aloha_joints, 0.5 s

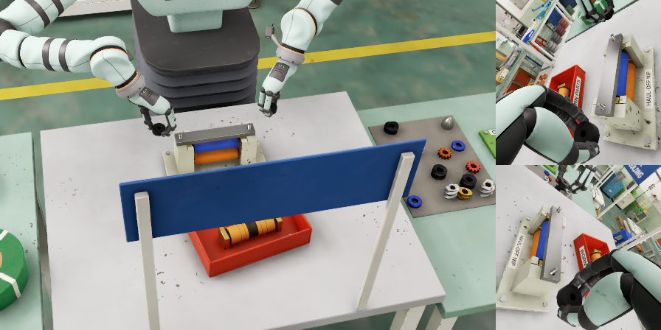R joints 51 65 -37 120 102 -77 22, 448 -162 148, 0 -1 -100, 52 86 -1, 21, tips 13 22 104, 18 57 105, 3 55 105. L joints 133 57 -136 129 45 -24 97, 427 98 151, 0 0 -100, -74 67 0, 22, tips 12 -20 104, 18 -55 105, 3 -55 105. Torso joints 243. Base. Camera 1574 -274 1263, -65 19 -74, 22 97 5
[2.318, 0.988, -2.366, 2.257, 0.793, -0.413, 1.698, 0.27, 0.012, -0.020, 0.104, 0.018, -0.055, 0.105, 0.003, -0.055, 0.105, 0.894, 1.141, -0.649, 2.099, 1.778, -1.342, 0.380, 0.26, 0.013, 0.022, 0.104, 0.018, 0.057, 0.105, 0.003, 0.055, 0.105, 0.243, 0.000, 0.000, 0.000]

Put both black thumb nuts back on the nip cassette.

[2.315, 0.848, -2.307, 2.184, 0.844, -0.459, 1.814, 0.09, 0.014, -0.039, 0.098, 0.017, -0.043, 0.101, 0.004, -0.048, 0.103, 0.961, 1.061, -0.708, 2.107, 1.736, -1.371, 0.459, 0.08, 0.015, 0.040, 0.099, 0.017, 0.044, 0.102, 0.003, 0.049, 0.103, 0.243, 0.000, 0.000, 0.000]
